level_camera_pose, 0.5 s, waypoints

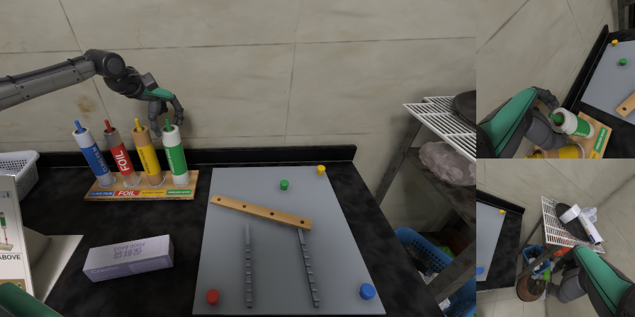R 418 223 121, 0 100 0, 52 0 85, 11, tips 14 28 124, 15 65 125, 7 44 74, -10 41 66, -22 39 60. L -206 327 568, 0 100 1, -53 0 -85, 58, tips 15 -10 124, 24 -83 125, 6 -83 125, -10 -40 66, -21 -39 59. Base. Head 23 34. Camera 1354, -2 62 78, 100 3 0
R605556280500600500552500585011t500500500i500500500m500500500r500500500l500500500 L449582392500600501447500415058t500500500i500500500m500500500r500500500l500500500 B500500500 E500500

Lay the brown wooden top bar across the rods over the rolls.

Rt499500500i500500501r500500499 L466578383500600500452500412047t500493500i500506500m500505500r500500501
